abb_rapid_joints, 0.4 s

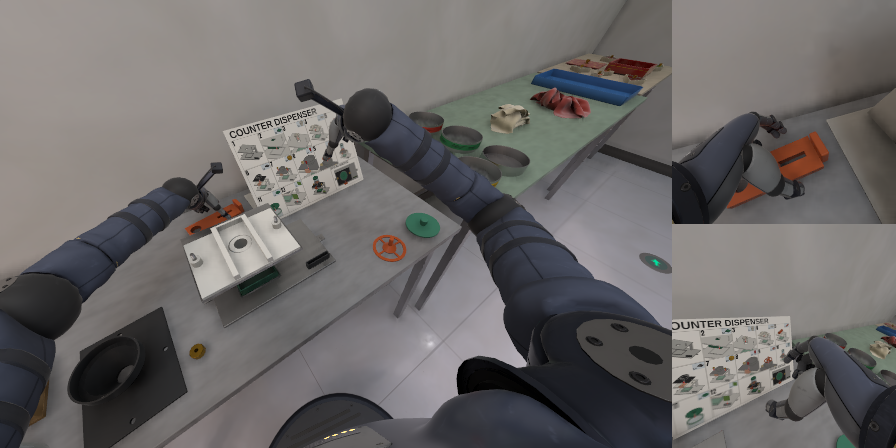R joints 63 39 -43 113 25 -95 82, 627 -205 286, 46 21 -87, 79 -54 29, 43, tips 15 7 124, 15 87 125, 6 44 74, -10 40 66, -22 39 59. L joints 74 16 -84 46 51 -46 75, 784 126 39, 15 -33 -93, -91 -41 0, 80, tips 15 1 124, 24 -94 125, 7 -95 125, -10 -40 66, -21 -40 59. Torso joints 596. Base. Head -21 47. Camera 125 -28 567, 64 -24 -73, -35 -94 0
T_ROB_R: MoveAbsJ [62.9,39.2,-43.0,113.5,24.9,-94.8,81.7], vmax, fine, tool0;
T_ROB_R: g_MoveTo 43.0;
T_ROB_R: Set_thumb [15.1,7.2,124.0];
T_ROB_R: Set_index [14.6,86.7,125.4];
T_ROB_R: Set_middle [6.2,43.7,74.0];
T_ROB_R: Set_ring [-10.1,40.3,65.7];
T_ROB_R: Set_little [-21.7,39.4,59.3];
T_ROB_L: MoveAbsJ [74.3,16.0,-84.2,46.3,51.0,-46.0,75.0], vmax, fine, tool0;
T_ROB_L: g_MoveTo 80.2;
T_ROB_L: Set_thumb [14.9,0.9,124.5];
T_ROB_L: Set_index [23.5,-94.0,125.2];
T_ROB_L: Set_middle [6.6,-94.6,124.8];
T_ROB_L: Set_ring [-9.5,-40.1,66.1];
T_ROB_L: Set_little [-21.5,-39.6,59.5];
Set_torso [596.1];
Set_base [0.0,0.0,0.0];
Set_head [-20.8,46.8];

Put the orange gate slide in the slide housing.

T_ROB_R: g_MoveTo 42.9;
T_ROB_R: Set_thumb [14.6,7.1,124.1];
T_ROB_R: Set_index [14.5,86.9,125.3];
T_ROB_R: Set_middle [6.2,43.6,73.4];
T_ROB_R: Set_ring [-10.1,40.3,65.9];
T_ROB_R: Set_little [-21.4,39.4,59.3];
T_ROB_L: MoveAbsJ [73.4,15.1,-84.1,44.5,50.6,-44.9,74.7], vmax, fine, tool0;
T_ROB_L: g_MoveTo 80.3;
T_ROB_L: Set_thumb [15.2,0.8,124.4];
T_ROB_L: Set_index [24.1,-94.9,125.9];
T_ROB_L: Set_middle [6.1,-94.8,125.6];
T_ROB_L: Set_ring [-9.5,-40.1,65.5];
T_ROB_L: Set_little [-21.3,-39.6,58.9];
